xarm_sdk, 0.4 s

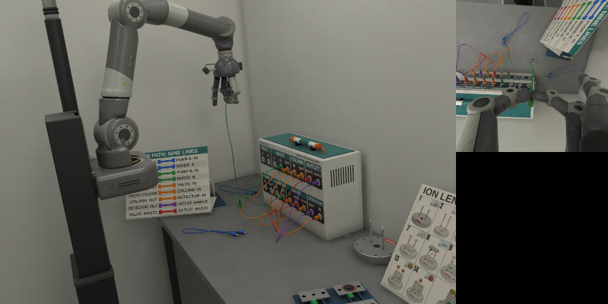R 537 135 465, 0 0 -100, 0 100 0, 0, tips 0 -14 158, 30 96 175, 0 9 161, -30 103 173. Base. Camera -117 -1414 689, 36 90 -25, 91 -39 -11
arm.set_servo_cartesian([537.1, 134.8, 465.1, -180.0, 0.0, -179.8])
arm.set_gripper_position(0)
arm.move_thumb(0.0, -13.7, 158.1)
arm.move_index(30.3, 96.3, 175.2)
arm.move_middle(0.0, 9.4, 160.9)
arm.move_ring(-30.3, 102.8, 173.5)
base.move(0.0, 0.0, 0.0)

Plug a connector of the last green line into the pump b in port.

arm.set_servo_cartesian([537.1, 134.7, 465.3, -180.0, 0.0, -179.8])
arm.move_thumb(0.0, -10.3, 156.5)
arm.move_index(30.3, 96.1, 175.2)
arm.move_middle(0.0, 3.1, 157.4)
arm.move_ring(-30.3, 108.7, 169.1)
